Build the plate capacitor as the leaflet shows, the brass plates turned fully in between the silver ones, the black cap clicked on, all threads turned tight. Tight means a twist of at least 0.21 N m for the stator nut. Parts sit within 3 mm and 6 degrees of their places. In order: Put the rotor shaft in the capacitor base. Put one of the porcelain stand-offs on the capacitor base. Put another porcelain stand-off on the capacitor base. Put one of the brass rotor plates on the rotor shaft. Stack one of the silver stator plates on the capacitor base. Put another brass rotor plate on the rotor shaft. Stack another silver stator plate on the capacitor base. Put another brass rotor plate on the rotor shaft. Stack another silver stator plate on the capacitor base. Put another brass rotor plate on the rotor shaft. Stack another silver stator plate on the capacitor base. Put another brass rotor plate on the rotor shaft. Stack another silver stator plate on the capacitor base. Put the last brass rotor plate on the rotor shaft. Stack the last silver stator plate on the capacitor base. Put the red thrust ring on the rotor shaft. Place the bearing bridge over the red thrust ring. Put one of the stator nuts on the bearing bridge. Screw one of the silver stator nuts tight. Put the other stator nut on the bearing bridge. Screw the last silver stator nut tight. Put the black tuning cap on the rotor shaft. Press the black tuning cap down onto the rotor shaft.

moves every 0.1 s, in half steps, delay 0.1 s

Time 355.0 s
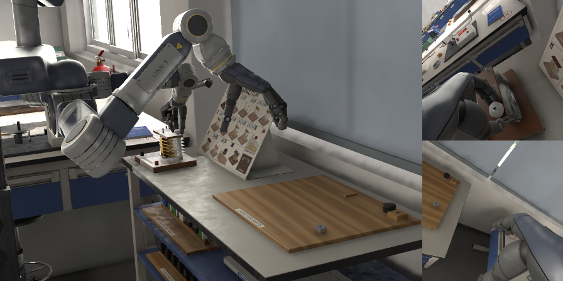C514 R515578578500600500599500514096t515488623i521606624m504606625r487607622l472604602e439576540 L462633820500600500552500415032t515477625i524430625m506430625r490459566l478461559e399583778

L500500500500504500500t500494500i500505500m500505500
L498498499500506500500
L496498500500506500500i500506500m500505500
L498500499500508500500t500495500m500500499
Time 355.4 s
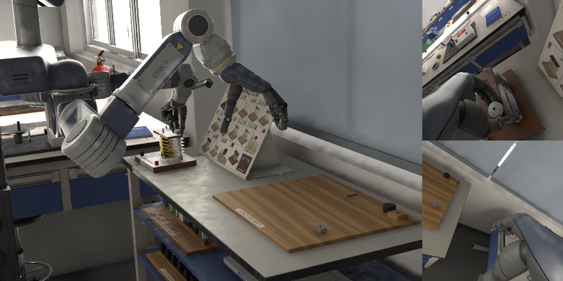C514 R515578578500600500599500513096t515488623i521606624m504606625r487607622l472604602e439576540 L462633820500600500551500414025t515473625i524433626m506433625r490459566l478461559e399583778

L498500499500508500500t500496499i499502499m500502499
L498498499500510500500t500489497i499505498m500505498r500500498l501499498
L498498499500522500500t500488496i499506498m500506498r500500497e477492508
L497498501498536499500l501500497
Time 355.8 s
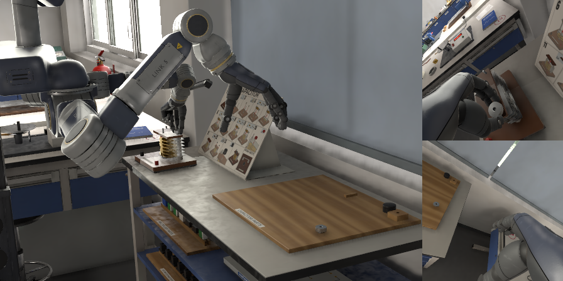C514 R515578578500600500599500513096t515488623i521606624m504606625r487607622l472604602e439576540 L462633820500600500545500411022t516471625i524434625m506434625r490459565l479461559e397584779

L497498501499566497500i499507499m500506499r500500497l500500498
L497498501499594497500t500488497r500500497l500500498e406508516
L497498501501608498500t501487496m500506498l500500498
L497500501501608498500t501485496i499506498m500507498r500500497l501499498e411510503
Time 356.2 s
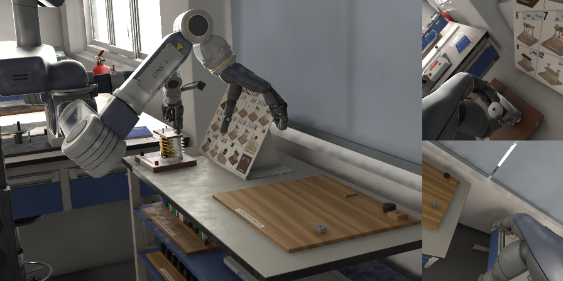C514 R515578578500600500599500514096t515488623i521606624m504606625r487607622l472604602e439576540 L462633820500600500498500400020t515471624i524436625m506435625r490460562l479460556e383584782

L498498499501600498500t501483495i498507498m500507497l500499498e428498500
L500498500500590500500r500499497l500499498
L500498500498584499500l500500498
L500498500499582497500t500483495r500499498l500499498e491522496
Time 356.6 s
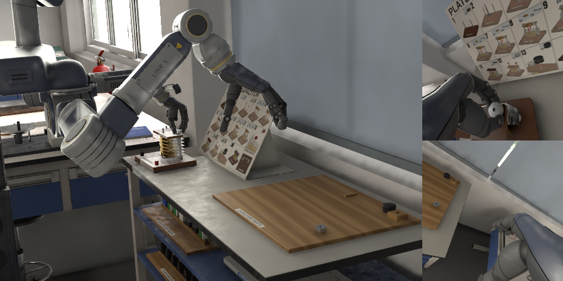C514 R515578578500600500599500513096t515488623i521606624m504606625r487607622l472604602e439576540 L462633820499600500430500428020t516471624i523436625m506436625r490459559l479459553e367585782

L500498500499580497500
L498498499501580498500
L500500500500584500500r499499499
L500500500500580500500e564496504
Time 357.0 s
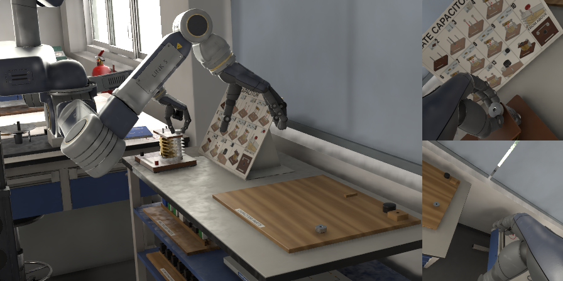C514 R515578578500600500599500514096t515488623i521606624m504606625r487607622l472604602e439576540 L461633820500600500402500481020t516471624i523436625m506436625r490459557l478458551e367590781

L501498498500550500500
L501498498500518500500
Lt498483494m500505498r500499500
hold
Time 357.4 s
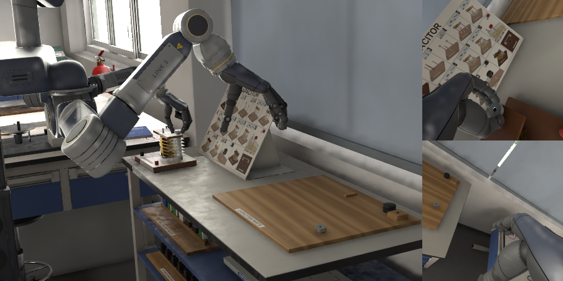C514 R515578578500600500599500514096t515488623i521606624m504606625r487607622l472604602e439576540 L461633820500600500402500518020t517471624i523436625m506436625r490458556l478458551e376589782

Lt498487496i500506498m500504499
L501498498500498500500t500496499i500502499m500502499
L501498498500494500500t500501500i500499500m500499500r500501500
L499498497500490500500t500502500i499497500m500498500
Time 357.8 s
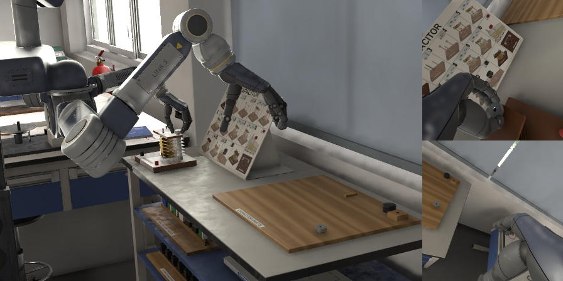C514 R515578578500600500599500513096t515488623i521606624m504606625r487607622l472604602e439576540 L461633820500600500402500518021t517472624i524436625m506436625r490457556l478458551e376589782

L499500497499482502500t500502500i499496500m500496500
L498500499499456502500t500503500i500495500m500495500
L498498499500430500500m500497500e452494499
L496498498500420500500
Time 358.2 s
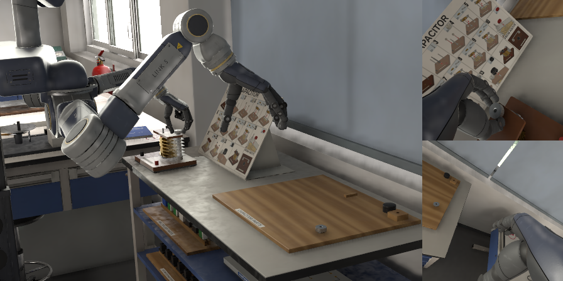C514 R515578578500600500599500513096t515488623i521606624m504606625r487607622l472604602e439576540 L462633820500600500400500500029t517476625i523432625m506432625r490458556l478458551e371590782

L497498497500420500500i500499500r500501502l500502502
L499500497500420500500t499500500m500499500r500501506l501502503
L500498500500418500500r500501506l501502506
L500498500500416500500r500500503
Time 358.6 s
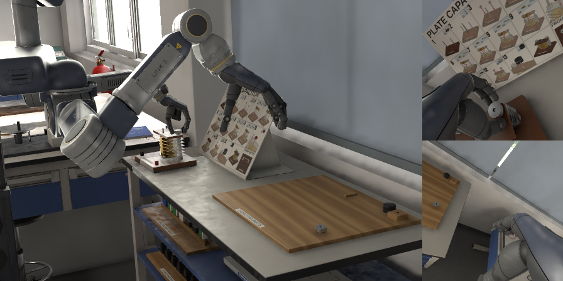C514 R514578578500600500599500513096t515488623i521606624m504606625r487607622l472604602e439576540 L461634820500600500418500443032t517477624i523430625m506431625r490459559l478460553e365585782

L498498499500412500500t499500500r500500502
L498500499500406500500r500500502l500500502
L498500499500402500500l500500502e588490499
L499498497500400500500r500500502
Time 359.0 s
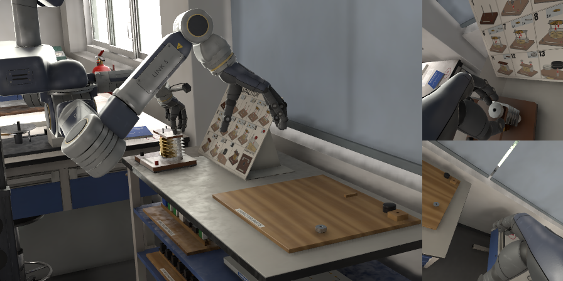C514 R515578578500600500599500513096t515488623i521606624m504606625r487607622l472604602e439576540 L462634820500600500469500405032t515477624i523430625m506430625r490459563l479461558e375583783

L499498497499400502500r500500502
L499500497499402502500e607496474
L497500497499434502500
L495498496499474502500
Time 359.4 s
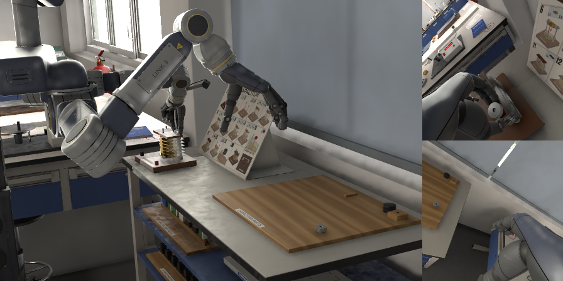C514 R515578578500600500599500513096t515488623i521606624m504606625r487607622l472604602e439576540 L462633820501600500542500409032t515477624i523430625m506430625r490459566l479461559e395582779

L494500498
hold
Lt500497500i500502500m500501501
L498500499500502500500t500495500i500505500m500504501
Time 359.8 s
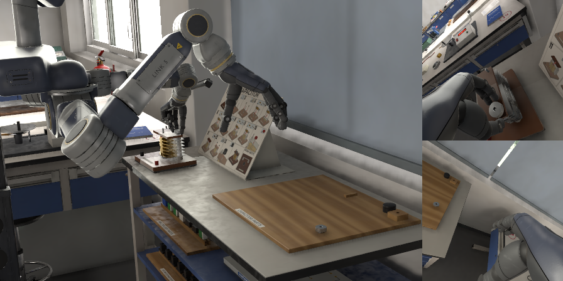C514 R514578578500600500599500513096t515488623i521606624m504606625r487607622l472604602e439576540 L462633820500600500552500415032t515477624i523430625m506430625r490459566l479461559e399581778

L498500499500504500500t500495500
L497500501500506500500t500495500i500505500m500506500
L498500499500508500500t500495500i501500500m500506500
L498498499500508500500t500497499i500502499m500502499
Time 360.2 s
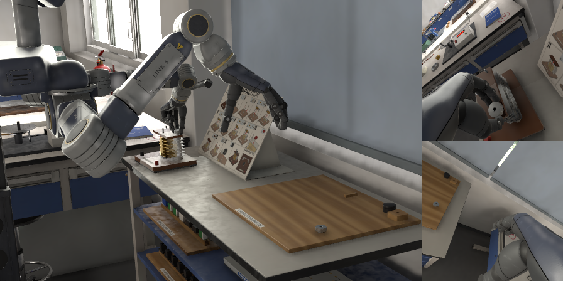C514 R515578578500600500599500514096t515488623i521606624m504606625r487607622l472604602e439576540 L462633820500600500550500413024t515472625i524434626m506434626r490459566l479461559e398581779

L498500499498510499500t500491497i499505498m500504497r500500498l500500499
L498500499500518500500t501485495i499508498m500507496r500500497l501500497
L498498499500532500500
L497498501500560500500r500500497l501499497e439496515
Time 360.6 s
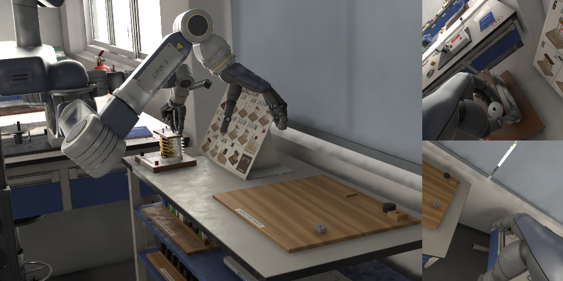C514 R515578578500600500599500514096t515488623i521606624m504606625r487607622l472604602e439576540 L462634820500600500541500409021t516471624i524435625m506435625r490459564l479461558e396582779

L497498501499590497500r500500497
L497498501499606497500t501485495i499507498m500508497l500500498
L497498501501610498500t501484495r500500497l500500498e404506504
L499498502501600498500l500500498e424496500
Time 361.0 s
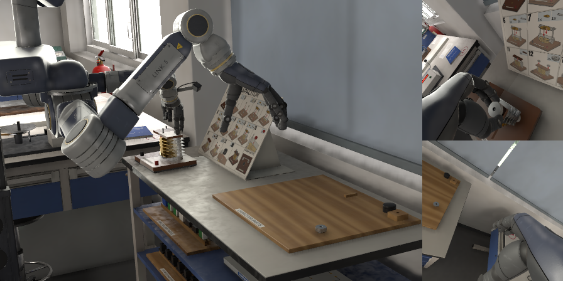C514 R515578577500600500599500514096t515488623i521606624m504606625r487607622l472604602e439576540 L462634820500600499482499402020t516470624i524435625m506435625r490459561l479460555e378583783

L500498500501588498500i498507498r500499497l500499498
L500498500499582497500
L500498500499582497500e485520495
L500498500501580498500t500484495r500499498l500499499
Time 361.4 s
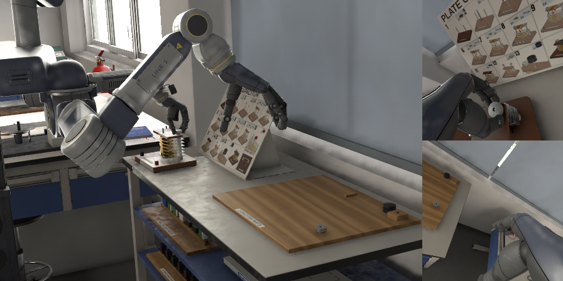C514 R515578578500600500599500513096t515488623i521606624m504606625r487607622l472604602e439576540 L461634820500600500423500436020t516471624i524436625m506436625r490459558l479459552e365584782

L500498500500580500500
L500498500500582500500
L500498500500584500500
L499498497501560498500t498484495m500506498r499499500l500500499
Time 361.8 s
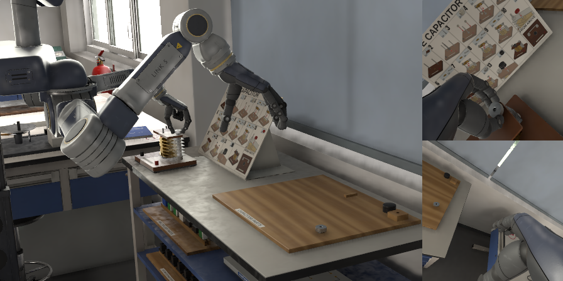C514 R515578578500600500599500513096t515488623i521606624m504606625r487607622l472604602e439576540 L461634820500600500400500491020t517471624i523436625m506436625r490458556l478458551e369589782

L499498497501526498500
hold
hold
L501498498499498502500t498485496i499506498m500505498
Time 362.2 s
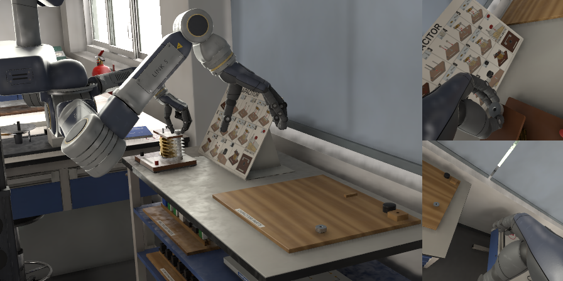C514 R515578578500600500599500514096t515488623i521606624m504606625r487607622l472604602e439576540 L461634820501600500402501518020t517471624i523435625m506436625r490457556l478458551e375589782

L501498498499494502500t499493498i500503499m500502499
L501498498500490500500t501500500i500499500m500499500e492492503
L499498497500482500500t500501500i500498500m500498500e483492504
L499498497501456503500t500502500i500496500m500497500
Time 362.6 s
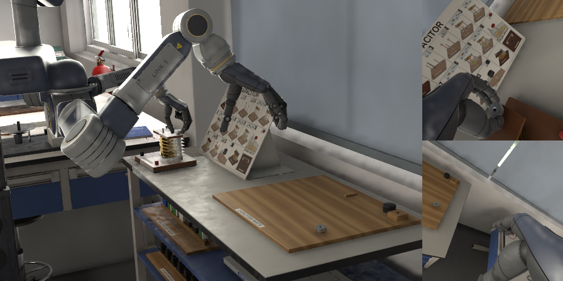C514 R515578578500600500599500513096t515488623i521606624m504606625r487607622l472604602e439576540 L462634820501600500401501514022t516473624i524435625m506436625r490457556l478458551e374589782

L498500499501430503500t500502500i500496500m500496500
L496498498500420500500i500498500
L497498497500420500500
L499498497500420500500t500501500m500498500r500502503l501502502
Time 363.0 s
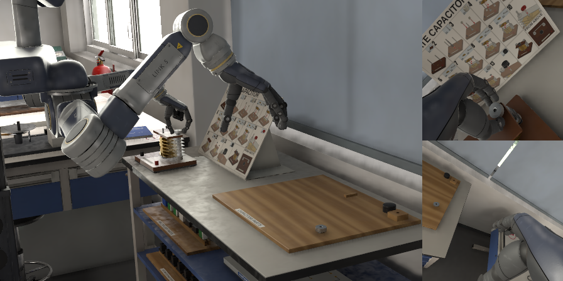C514 R515578578500600500599500513096t515488623i521606624m504606625r487607622l472604602e439576540 L462634820500600500405500470029t516475624i524431625m506432625r490457556l478458551e366587782

L498500499500418500500t499501500i500499500r501503504l501502505
L500498500500418500500r500502506
L500498500500412500500t499501500
L498498499500404500500r500500502l500500502
